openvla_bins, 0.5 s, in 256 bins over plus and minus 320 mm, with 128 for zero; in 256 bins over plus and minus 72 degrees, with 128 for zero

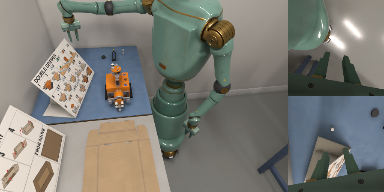R -466 -378 1199, -3 71 71, 86 -35 38, 32. L 332 291 1349, -3 70 71, 61 58 -54, 30. Base. Camera 1638, 3 -70 -71

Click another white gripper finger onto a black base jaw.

120 154 162 128 136 136 74 128 128 128 128 128 128 68 128 128 128
